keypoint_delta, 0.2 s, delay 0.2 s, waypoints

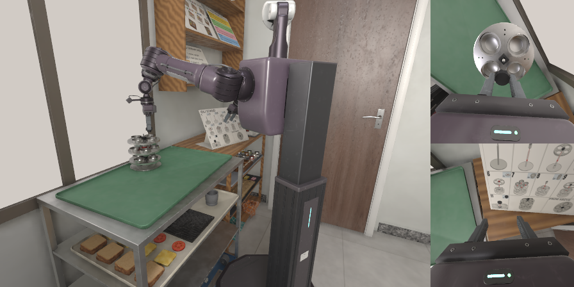R 93 248 1489, -42 85 32, 60 0 80, 64. L -356 238 1171, 1 100 0, -36 0 93, 33. Base. Camera 464, 0 27 96, 100 -1 0

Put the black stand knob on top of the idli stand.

R501500500499499500499500500 L488496496502500492496500508 B500500500
